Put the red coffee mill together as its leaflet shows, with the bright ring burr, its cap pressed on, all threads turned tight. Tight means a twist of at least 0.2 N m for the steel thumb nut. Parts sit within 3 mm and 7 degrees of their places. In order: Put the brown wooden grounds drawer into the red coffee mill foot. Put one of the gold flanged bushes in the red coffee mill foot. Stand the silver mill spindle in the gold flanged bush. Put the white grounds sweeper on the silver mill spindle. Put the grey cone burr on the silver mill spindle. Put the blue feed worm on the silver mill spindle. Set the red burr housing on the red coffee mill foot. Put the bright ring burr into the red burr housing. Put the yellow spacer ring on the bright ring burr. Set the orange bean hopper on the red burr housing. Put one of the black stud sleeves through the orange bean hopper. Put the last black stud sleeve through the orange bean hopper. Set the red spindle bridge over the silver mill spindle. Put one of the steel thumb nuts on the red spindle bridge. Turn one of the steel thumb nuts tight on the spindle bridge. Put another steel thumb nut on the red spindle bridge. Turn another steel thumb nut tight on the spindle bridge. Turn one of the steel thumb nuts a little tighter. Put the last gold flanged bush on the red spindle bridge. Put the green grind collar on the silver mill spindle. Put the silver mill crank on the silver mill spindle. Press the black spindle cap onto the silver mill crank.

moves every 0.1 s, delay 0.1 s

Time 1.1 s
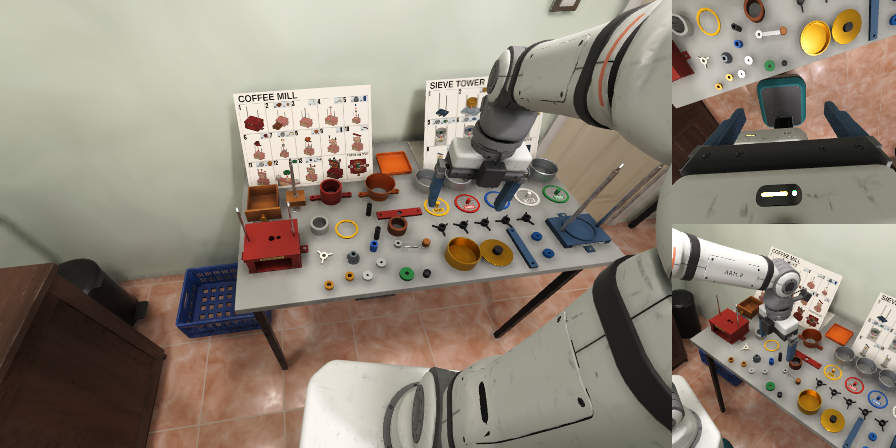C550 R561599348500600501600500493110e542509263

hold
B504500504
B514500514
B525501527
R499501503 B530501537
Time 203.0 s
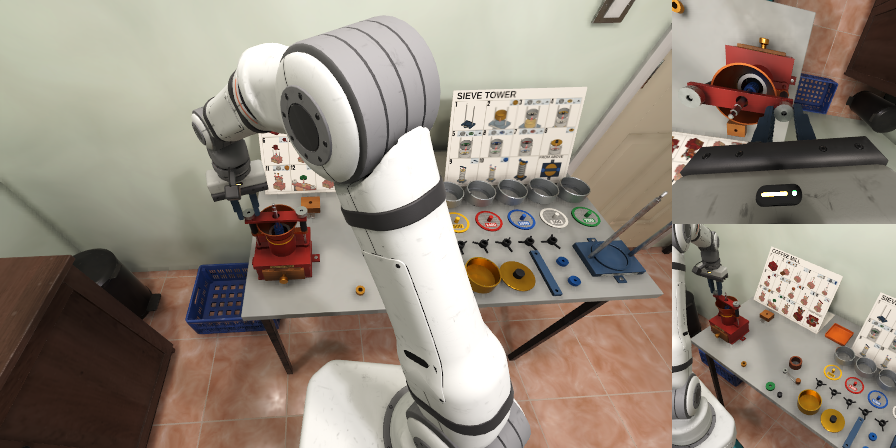C550 R451627367499600501403500476026e505526305

R500500499500541500500
R500500499500552500500
R500500499500559500500
R500500499500561500500
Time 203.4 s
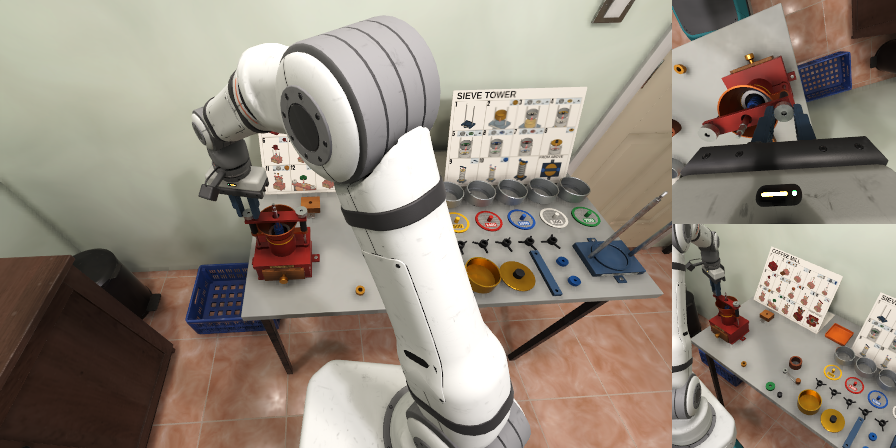C550 R451627367499600501407499536026e505526305

R500500499500561500500
R500500499500561500500
R499500500500561500500
R499500500500560500500
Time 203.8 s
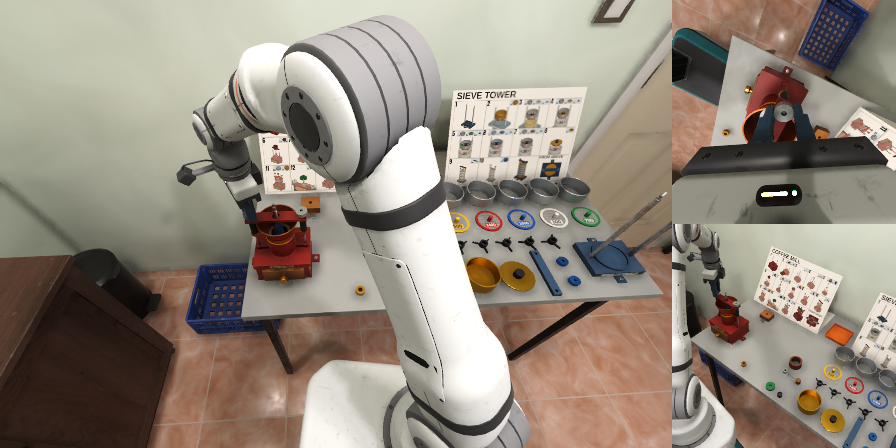C550 R451627367499600501464499593026e505526305

R499500500500560500500
R499500500500560500500
R499500500500560500500
R499500500500561500500
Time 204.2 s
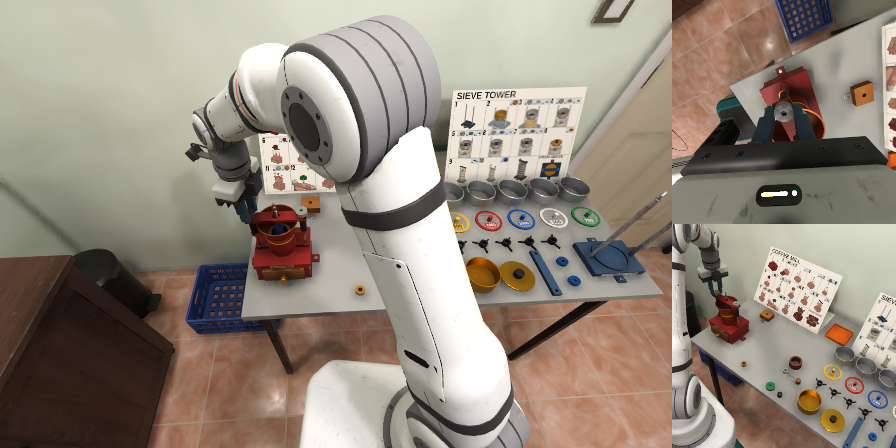C550 R451628367499600501553500585026e505526305

R499500501500561500500
R499500501500561500500
R499500501500561500500
R500500500500560500500
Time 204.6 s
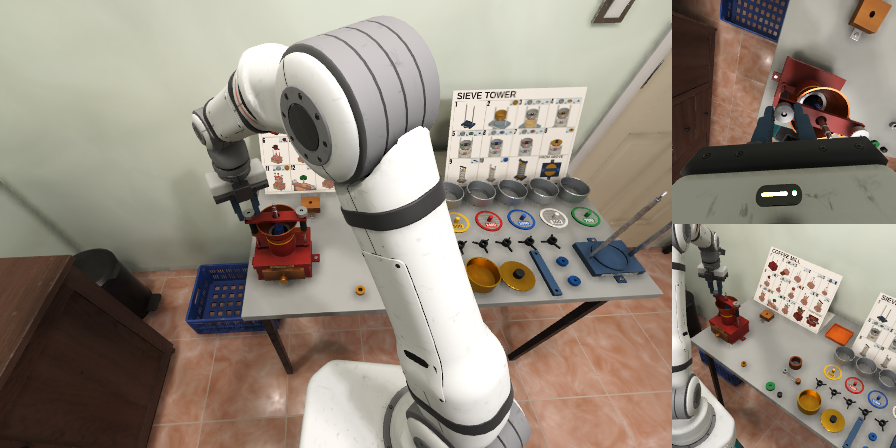C550 R451628367499600501596500527026e505526305

R500500500500550500500
R500500500500536501500
R500500500500521501500
hold
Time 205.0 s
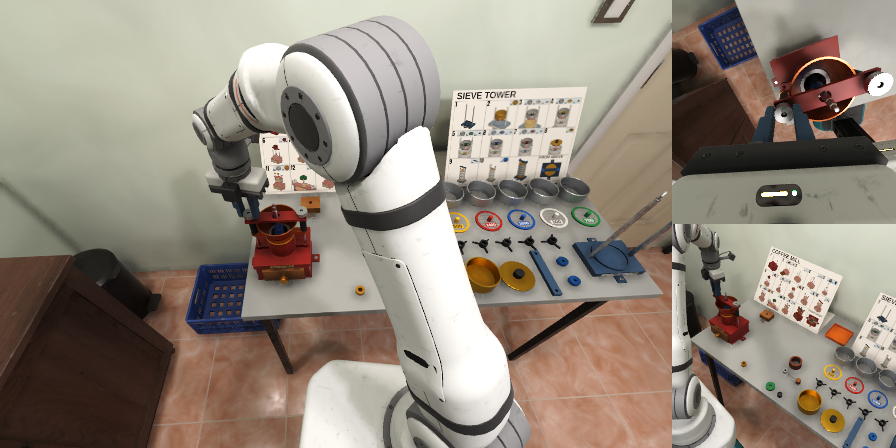C550 R451628367499600501597501475025e505526305

hold
hold
R500500500500501500510
hold
hold
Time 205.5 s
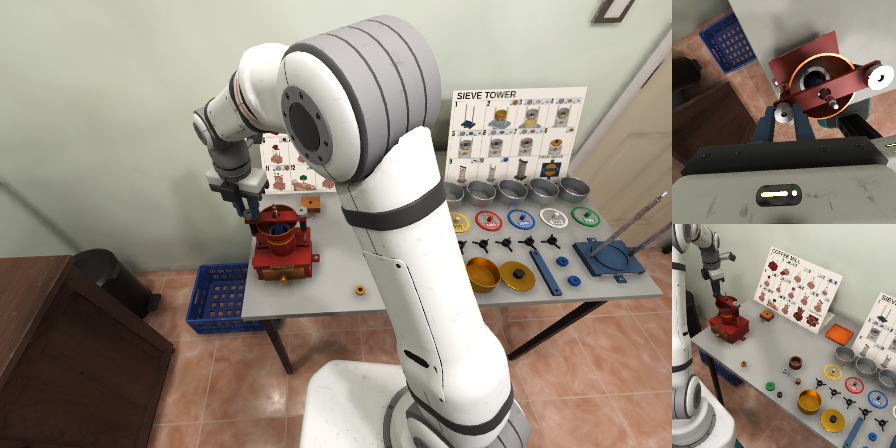C550 R451628367499600500597501474030e505526305

R500500500500501500500
hold
hold
R500491500
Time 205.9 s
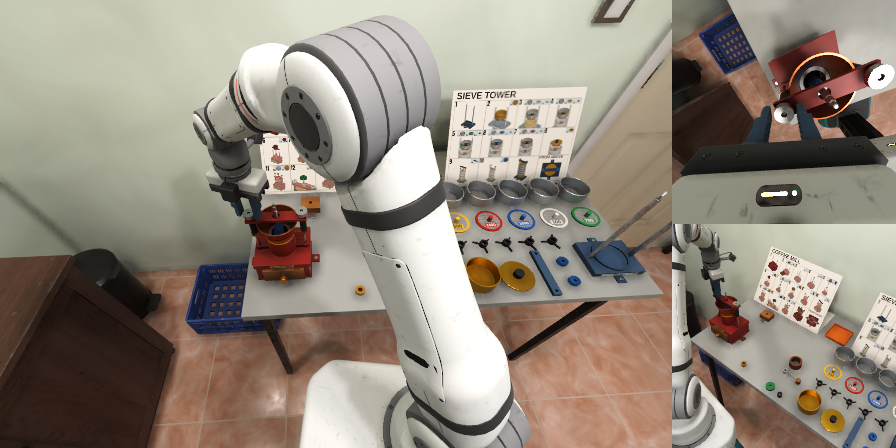C550 R451628367499600500596501473034e505526305

R501480500500498500500
R503468500500489500500
R507464500500479500504
R511472500500466500500
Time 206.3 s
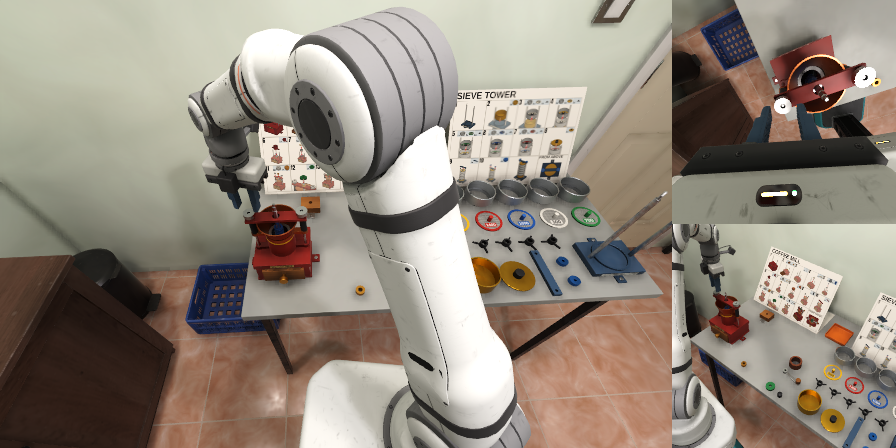C550 R453615367499600501600501493038e508523302

R514486500500455500500
R515497501500449500500
R515501501500448500500
R516502501500449500500
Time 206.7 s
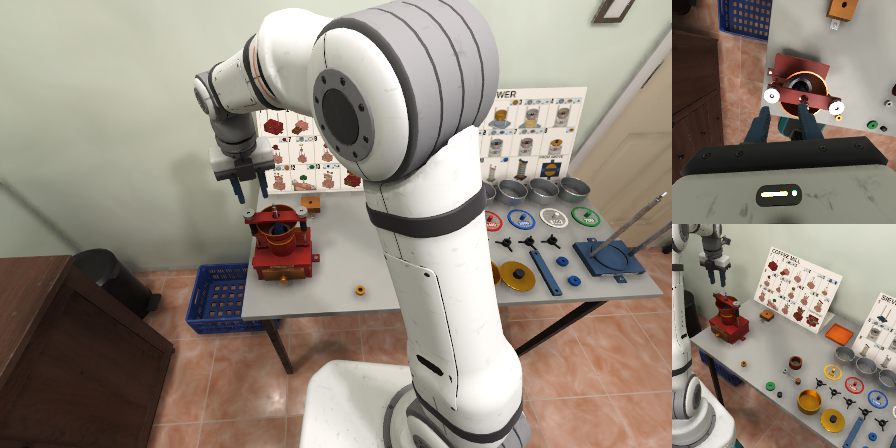C550 R458614367499600500586501551038e512521300

R517503501500449500500
R516502501501448500500
R516502501501448500500
R516502500501448500500
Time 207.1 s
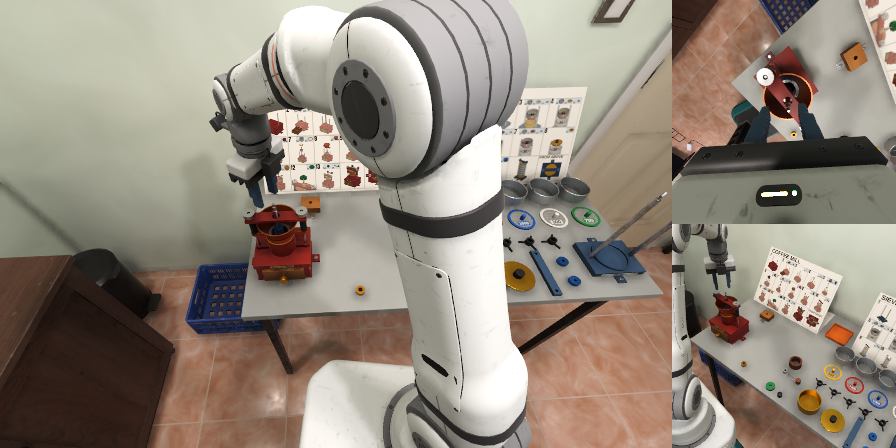C550 R464615367499600501532500595038e515519299

R516503501500449499500
R516502501500449499500
R516502501500448500500
R516502500500448500500
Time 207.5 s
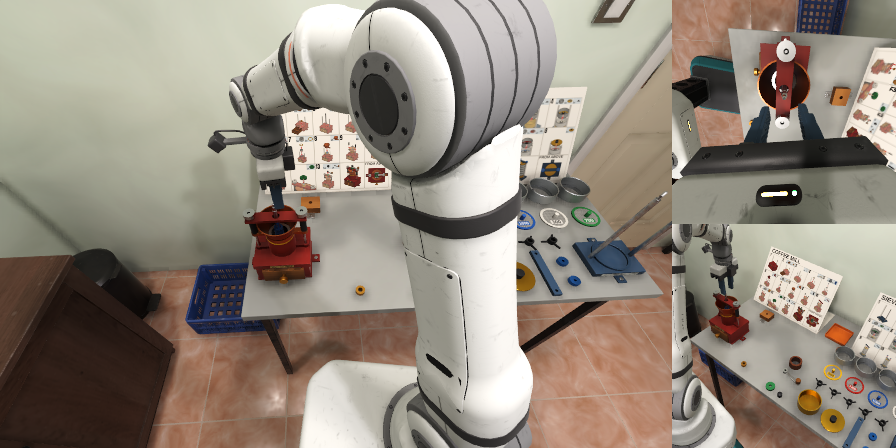C550 R471616368499600501462499593038e518518298

R516502501500448500500
R515502501500449500500
R515503501500449500500
R515504500501453500500
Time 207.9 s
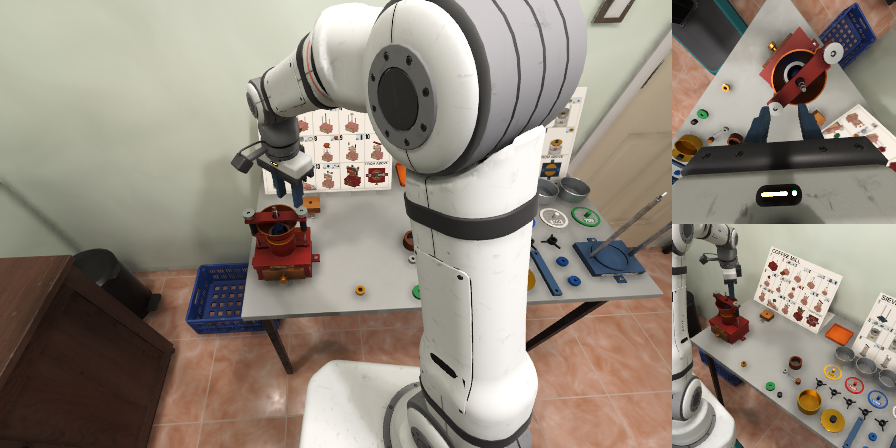C550 R477617368499600501411499545038e521517298

R513506500500459500500
R508514500500473500500
R504522501500486500500
R501524500
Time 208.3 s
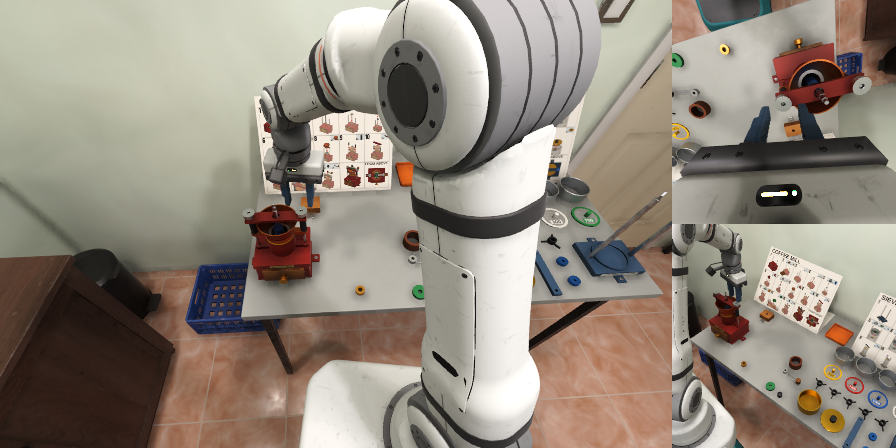C550 R481622368499600501400499506038e521518299

R500519500
R500511499
R500504500500500500477
hold
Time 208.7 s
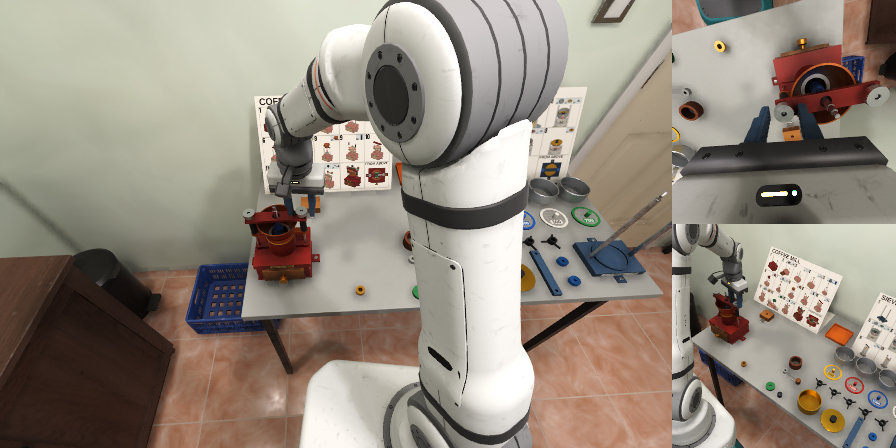C550 R481628368499600501400499505038e520519301

R500500500
hold
hold
hold
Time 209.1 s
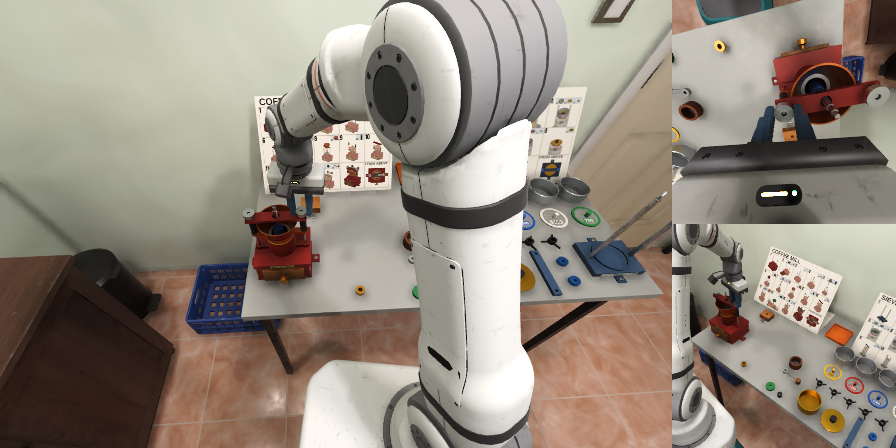C550 R481627369499600501400499505026e520519301

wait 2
R500500500500512500500
R500500500500526500500
R500500500500544500500
R500500500500555500500
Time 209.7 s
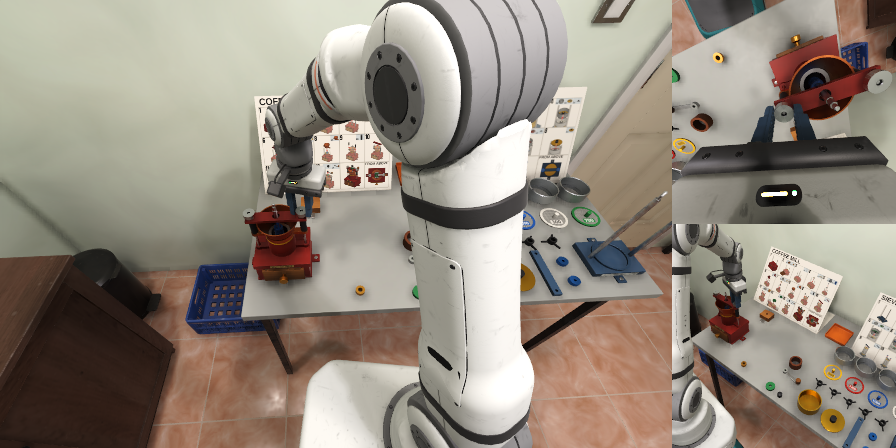C550 R481628369499600501407499536026e520519301

R500500500500562500500
R500500500500563500500
R500500500500564500500
R500500500500563500500
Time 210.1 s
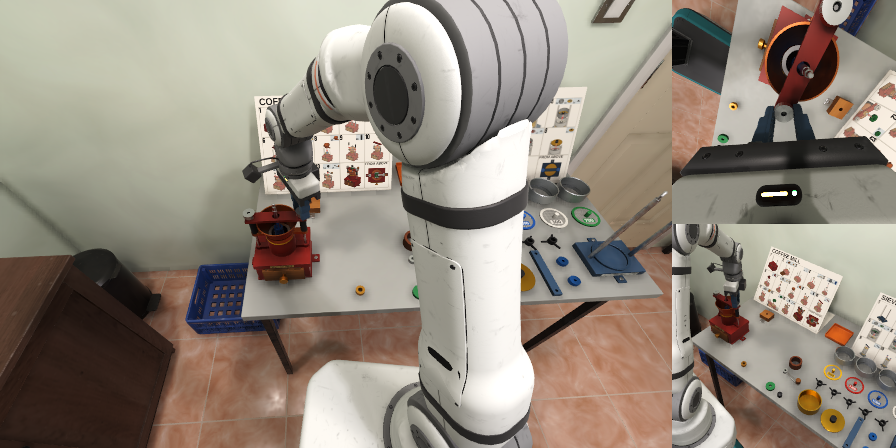C550 R481628369499600501466499594024e520519301

R500500500500563500500
R500500500500564500500
R500500500500564500500
R500500500500564500500
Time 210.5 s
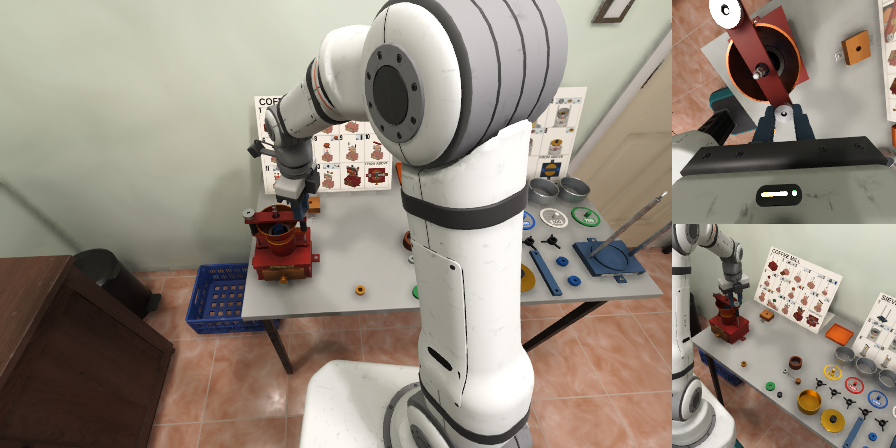C550 R481628369500600501559499581024e520519301

R500500500500564500500
R500500500500564500500
R500500500500565501500
R500500500500563501500
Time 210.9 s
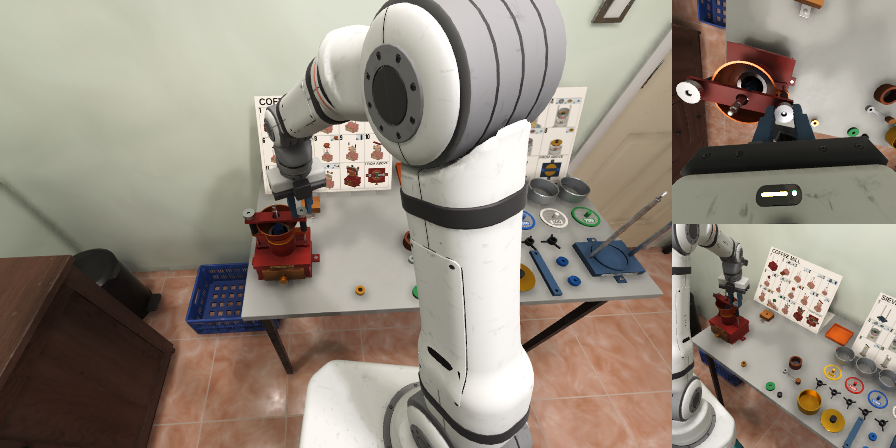C550 R481628369500600501598500518024e520519301

R500500500500553500500
R500500500500540500500
R500500500500523500500
hold
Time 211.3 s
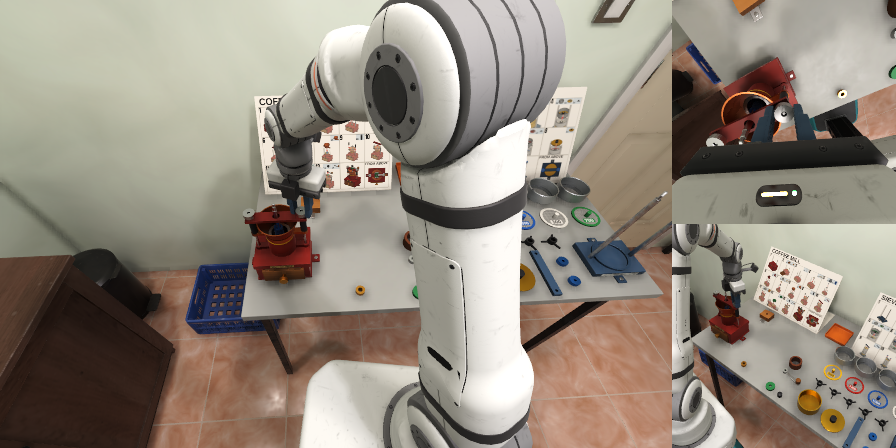C550 R481628369500600501593501463026e520519301

hold
hold
R500500500500501500510
R500500500500501500508
hold
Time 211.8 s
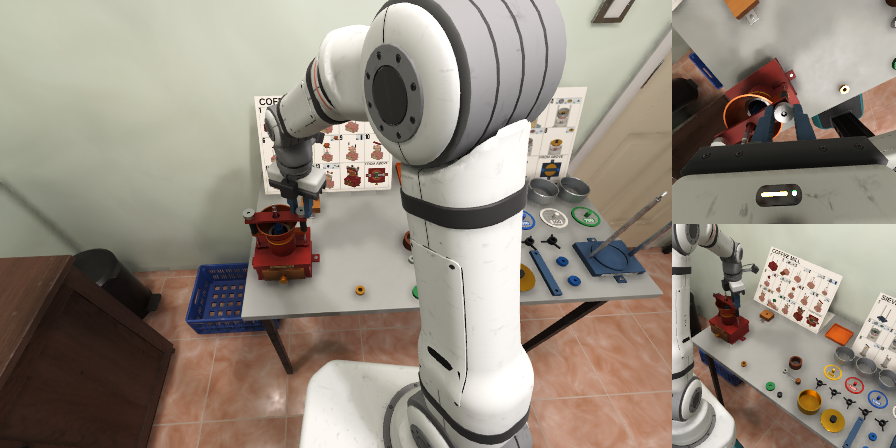C550 R481628369500600501592501462034e520519301

hold
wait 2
R500491500
R501482499
R506475496500498500500
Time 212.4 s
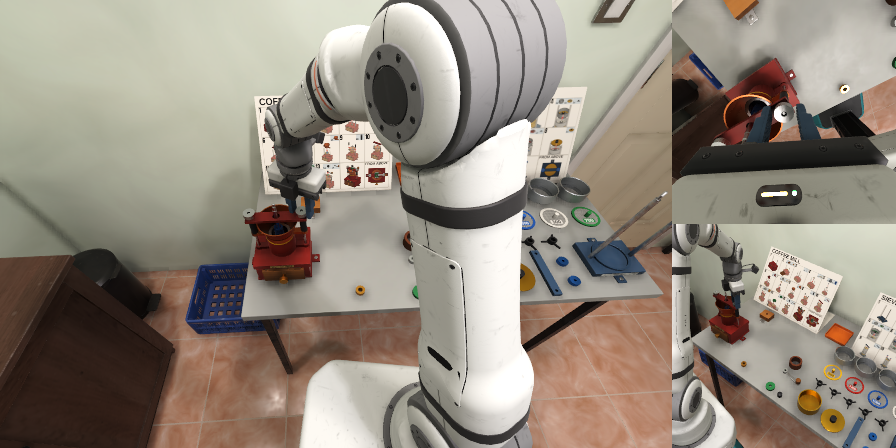C550 R481626369500600501592501461034e521518299

R512476491500496500504
R520489485500493500500
R526505480500490500500
R533520476500487500500
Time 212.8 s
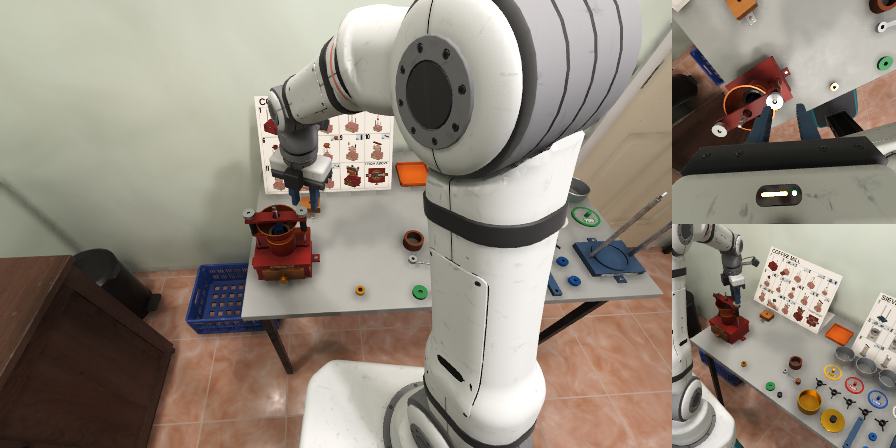C550 R488620363499600501595501470038e526514293

R537528473500486500500
R539533471500486500500
R538534472500486500500
R535537474500487499500
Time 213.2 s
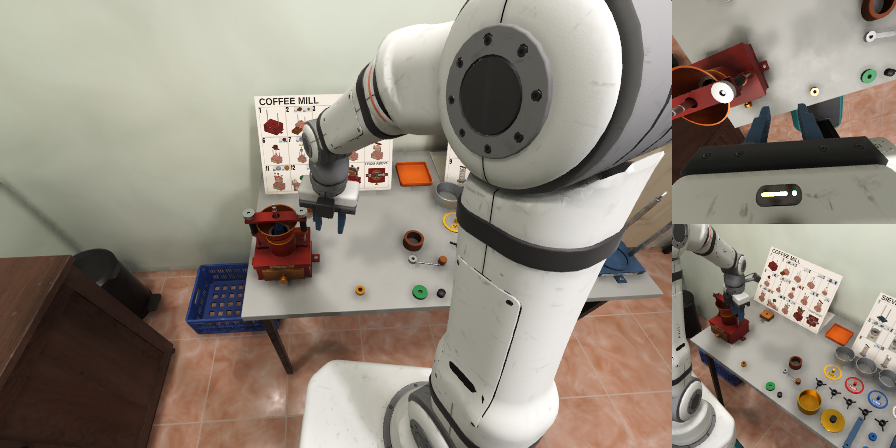C550 R501631354499600501599501487038e531513289

R532540477500488499500
R526545480499490499500
R521547485500493500500
R514547490500495500500
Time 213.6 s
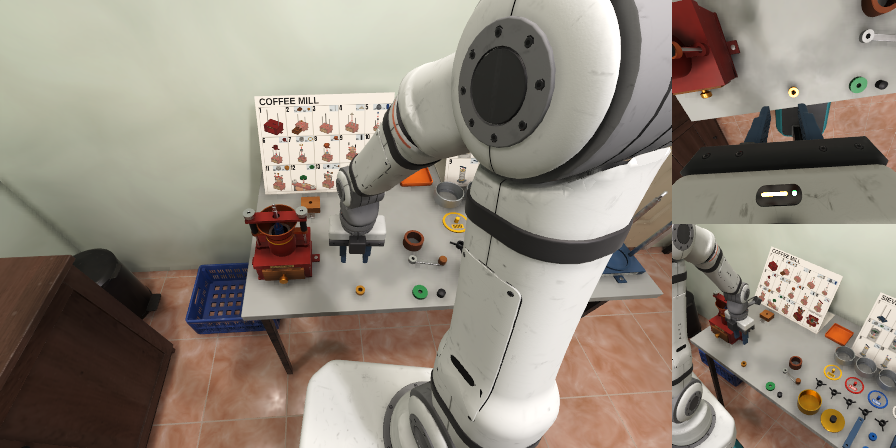C550 R513648345500600501600500503038e531515296

R509544494
R504535497
R501525499
R500512500
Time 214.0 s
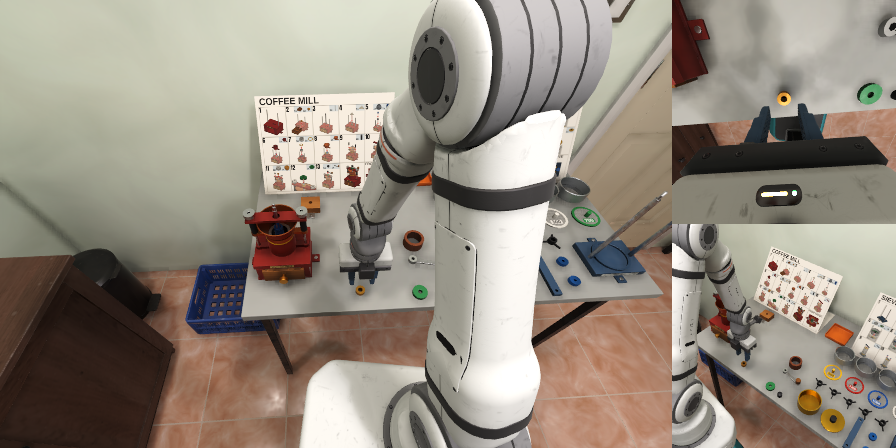C550 R517665343499600501600500506038e527521309

R500505500
hold
hold
hold
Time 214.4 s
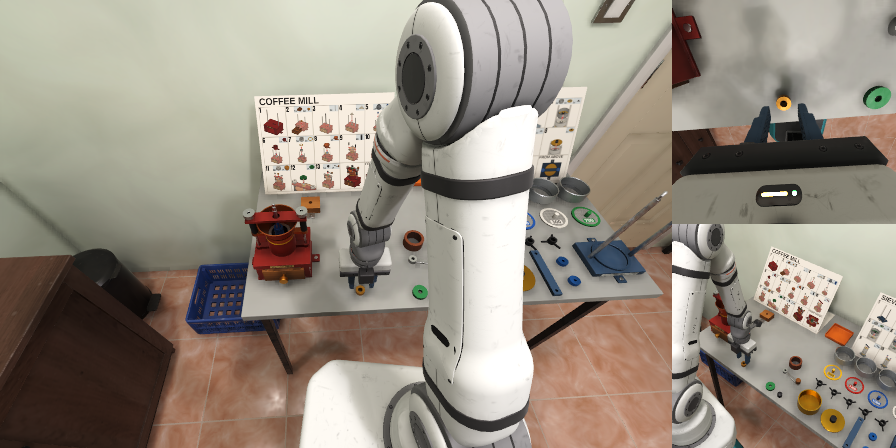C550 R517667343500600501600500506038e527522310

R500508500500499500500
R500516500
R500520500
R500517500
R500511500
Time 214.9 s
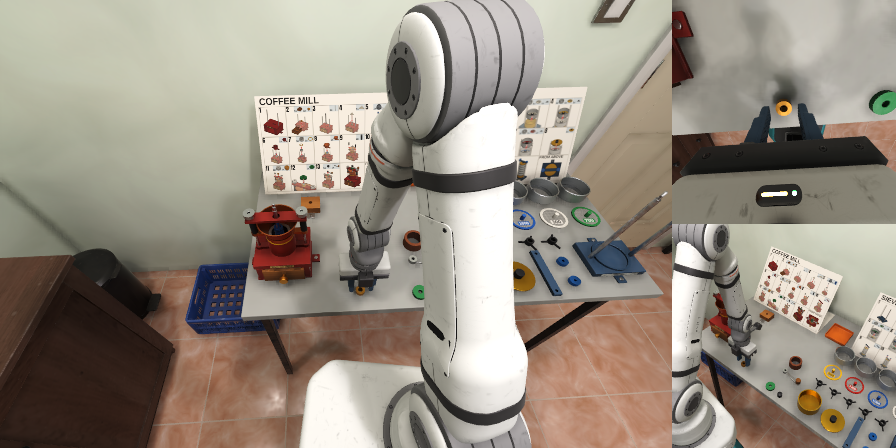C550 R517673343500600501600500507038e525526317

hold
hold
hold
R500500500500500500475
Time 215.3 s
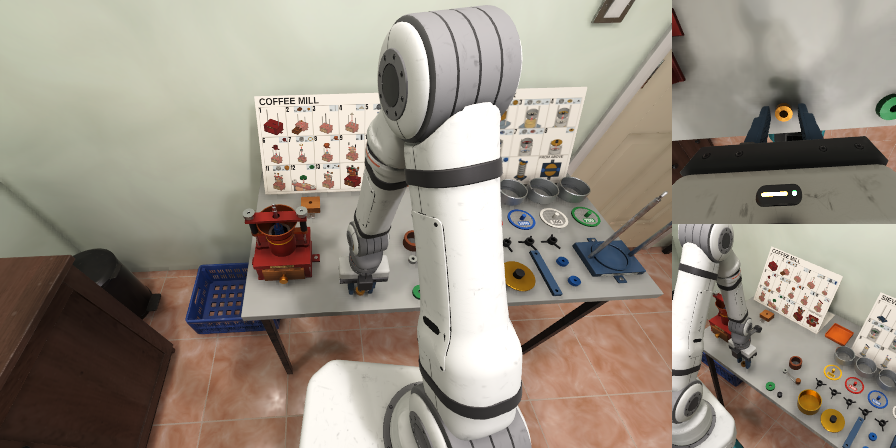C550 R516674344500600501600500507038e524527318

hold
hold
hold
hold
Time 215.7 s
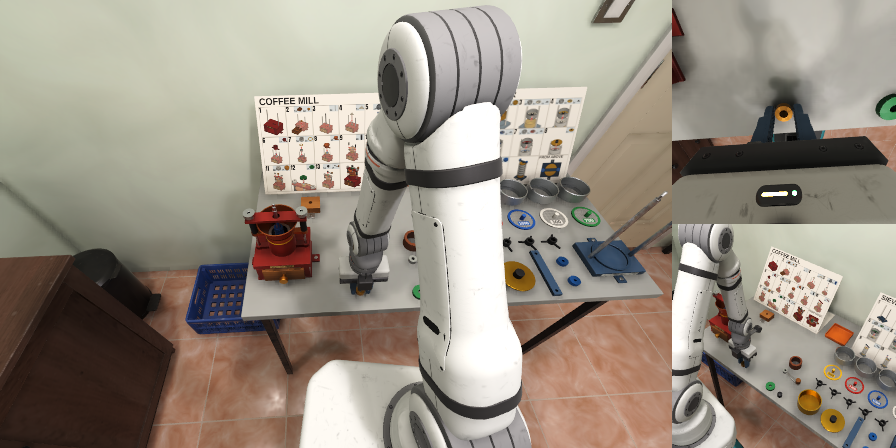C550 R516675344500600501600500507023e524527318

hold
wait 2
R496491501
R492481503
R487468506
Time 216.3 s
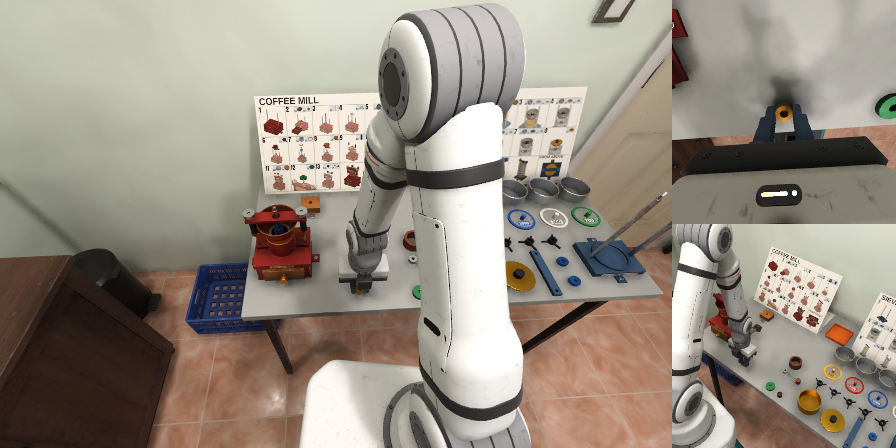C550 R515670344500600501600500506023e524525315

R483460509
R479452511
R477449511
R474448512
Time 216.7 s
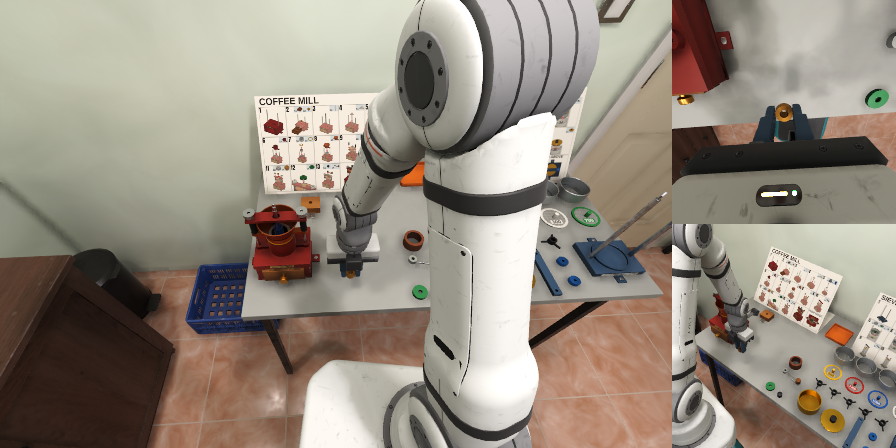C550 R506650348500600501600500507023e526517300

R472450514
R469452516
R467455517
R464457518
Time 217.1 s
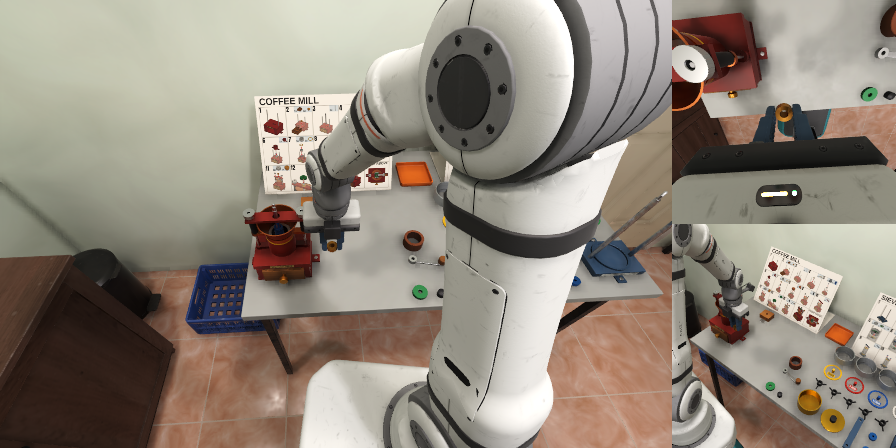C550 R493631354500600501600500507023e527514291

R462460519
R460463520
R458466520
R459470520
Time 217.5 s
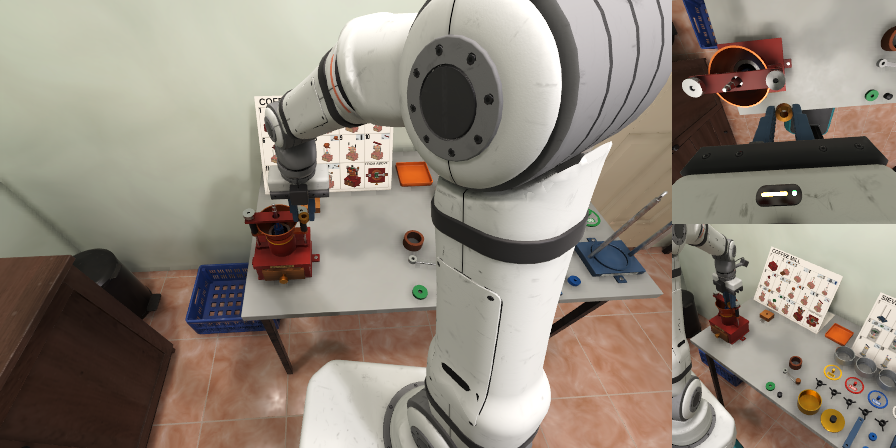C550 R479618361500600501600500506023e523515292

R463475519
R471482515
R480488510
R489494505
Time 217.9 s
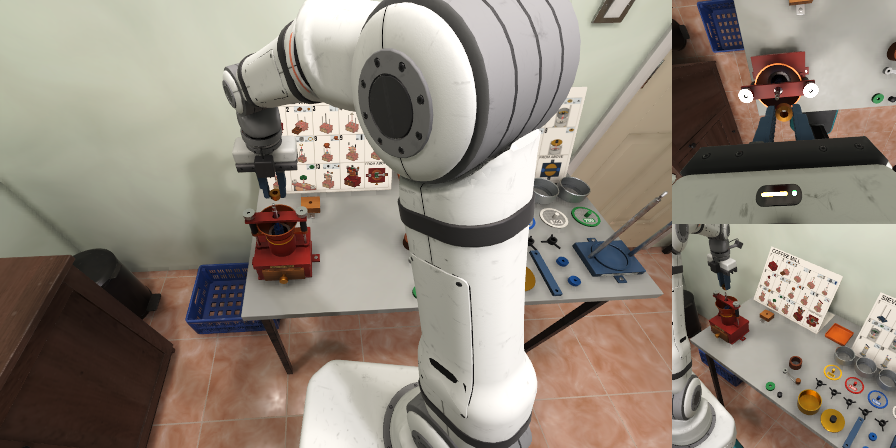C550 R466609367499600501600501507023e518518297

R496498502
hold
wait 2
R500508500
R500516500
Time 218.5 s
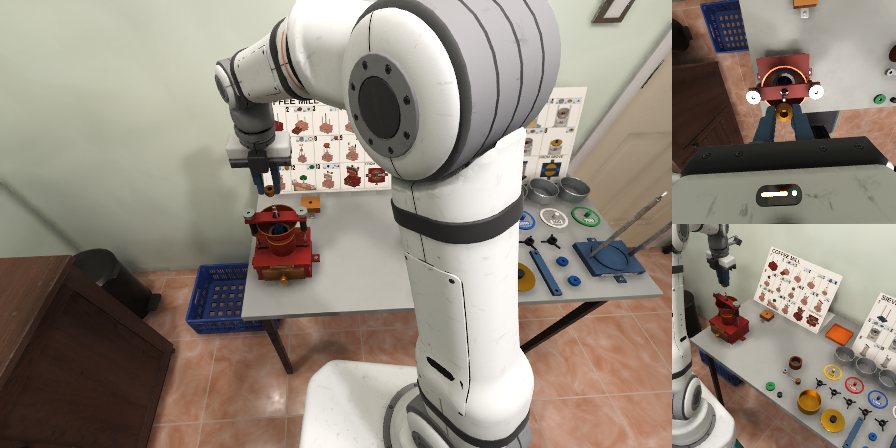C550 R466609368499600501600501507023e517518297

R500521500
R500519501
R500517500
R500517500
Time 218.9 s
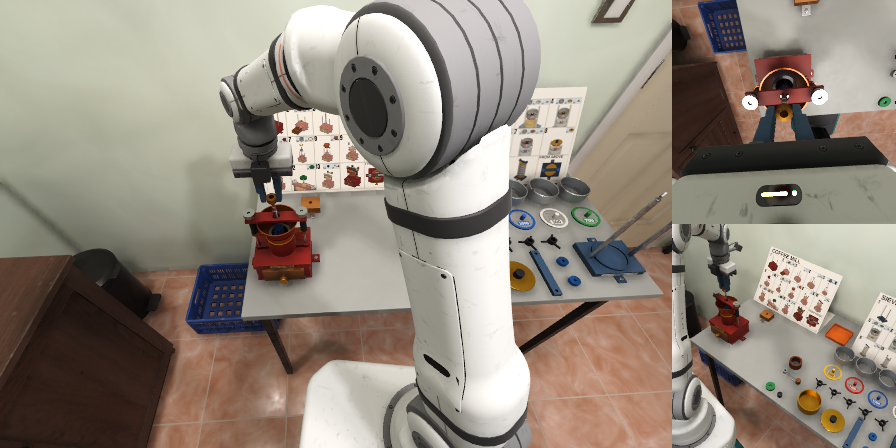C550 R466618368499600501600501507023e515520300

R500517500
R501518499
R501516500
R501513500
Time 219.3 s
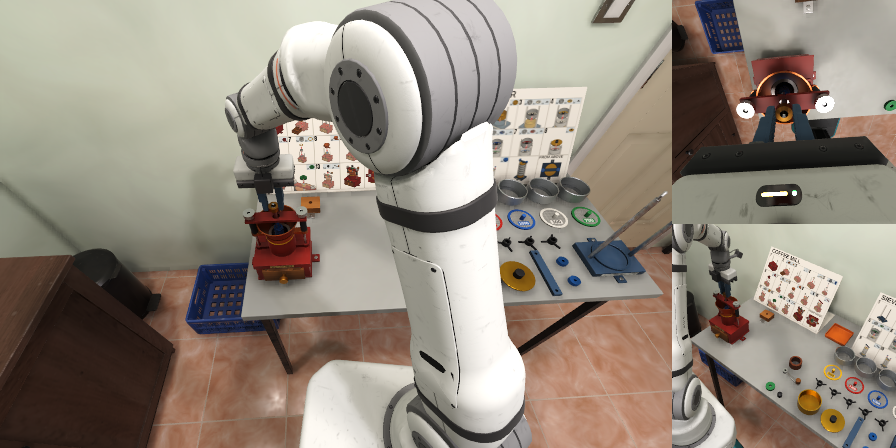C550 R466624368499600501600501507023e513521302

R500510500
R500508499
R500506500
R500505500
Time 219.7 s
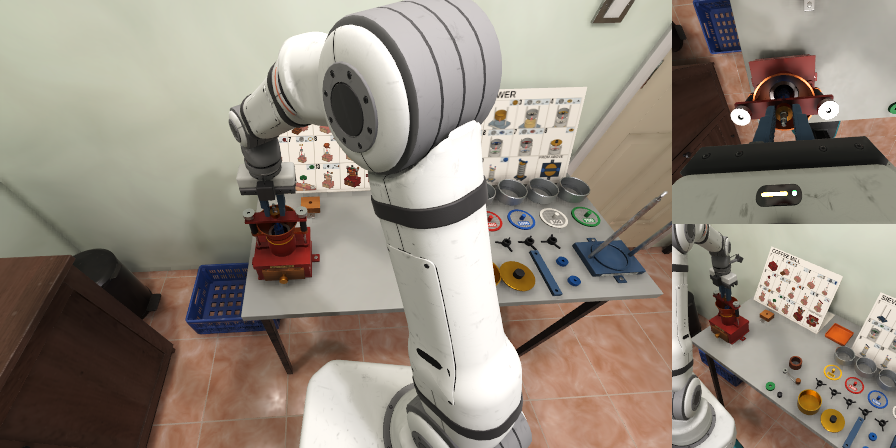C550 R466627368499600501600501507023e513522303

R500504500
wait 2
R500504500500500500510
R500504500500500500506
hold
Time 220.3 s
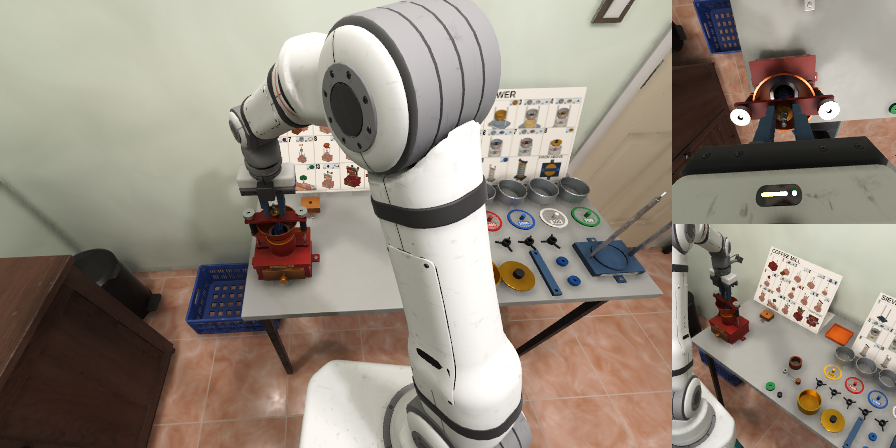C550 R466628368499600501600501507026e512522303

hold
R500496499
R500490500
R500488500
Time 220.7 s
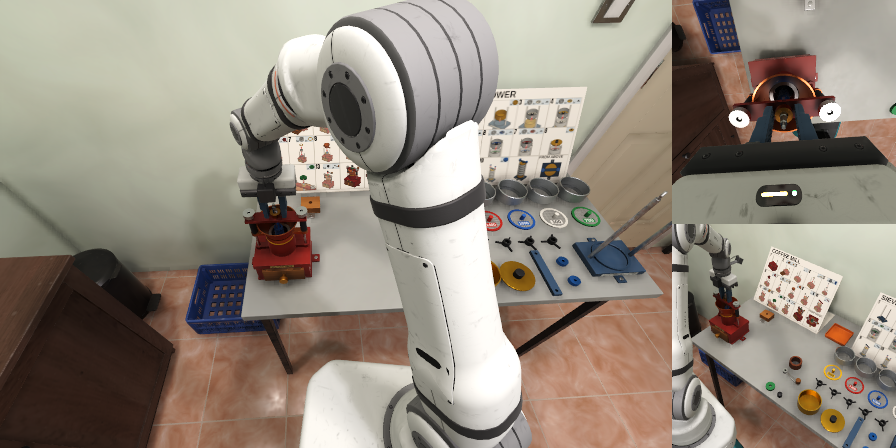C550 R466627368499600501600501507029e513521303

hold
hold
R500500500
R500499500500500500485
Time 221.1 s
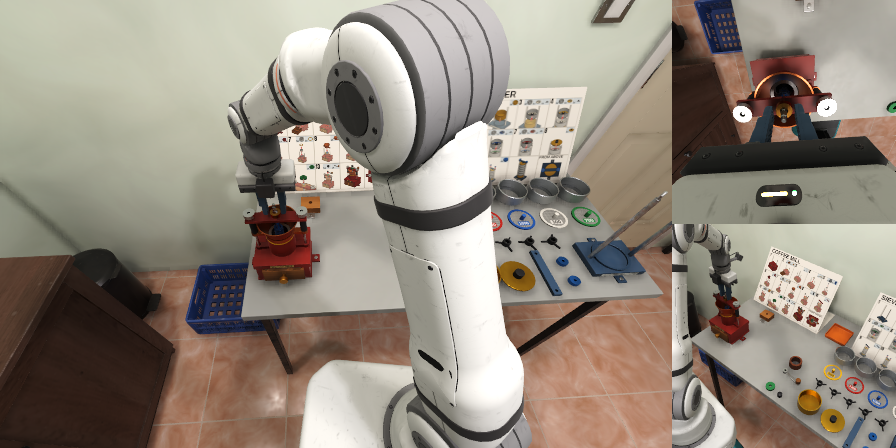C550 R466625368499600501600501507029e513521302

hold
hold
hold
hold
